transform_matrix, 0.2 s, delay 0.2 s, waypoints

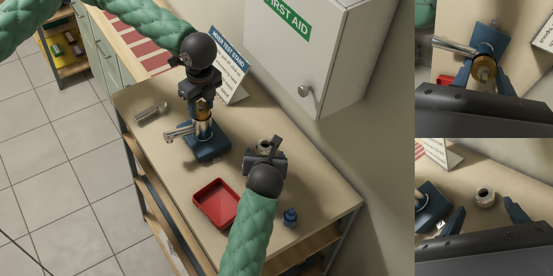R 902 119 61, 28 77 -57, 94 -34 0, 79. L 753 249 143, 0 0 -100, 89 46 0, 48. Base. Camera 605 -571 1090, 12 60 -79, 98 -21 -1
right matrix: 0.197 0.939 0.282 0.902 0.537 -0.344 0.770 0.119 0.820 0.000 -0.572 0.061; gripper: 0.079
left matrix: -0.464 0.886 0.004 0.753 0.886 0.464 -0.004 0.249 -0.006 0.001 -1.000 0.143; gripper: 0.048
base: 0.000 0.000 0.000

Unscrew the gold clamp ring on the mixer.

right matrix: 0.197 0.939 0.283 0.902 0.537 -0.345 0.770 0.120 0.820 0.001 -0.572 0.060
left matrix: -0.986 0.164 -0.003 0.753 0.164 0.986 -0.010 0.249 0.002 -0.010 -1.000 0.143; gripper: 0.038
